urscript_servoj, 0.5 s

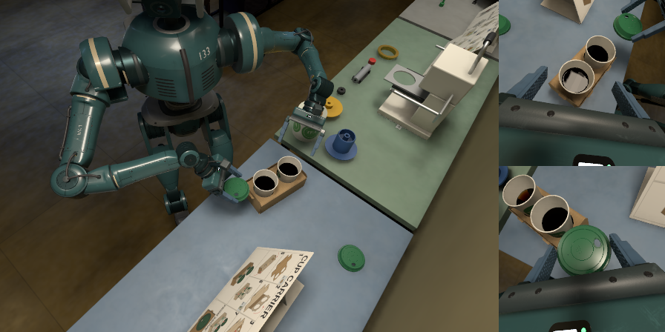R joints 66 30 -89 120 -139 55 37, 394 56 920, 34 59 -73, 87 -50 1, 89. L joints -45 60 40 132 -85 57 -36, 342 301 968, 47 -57 -67, -76 -65 1, 110. Torso joints 416. Base. Camera 824 -141 1769, -48 27 -83, 40 92 6
servoj([1.1434, 0.5251, -1.5521, 2.0997, -2.4220, 0.9531, 0.6494]) # right
rq_move(48) # right
servoj([-0.7905, 1.0387, 0.7027, 2.3074, -1.4861, 0.9942, -0.6270]) # left
rq_move(0) # left
set_torso([0.416])
set_base([0.000, 0.000, 0.0000])

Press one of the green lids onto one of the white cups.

servoj([1.1757, 0.4355, -1.5481, 2.0638, -2.3416, 0.9503, 0.5819]) # right
rq_move(70) # right
servoj([-0.7908, 1.0379, 0.7011, 2.3066, -1.4867, 0.9929, -0.6282]) # left
set_base([0.000, 0.000, -0.0001])
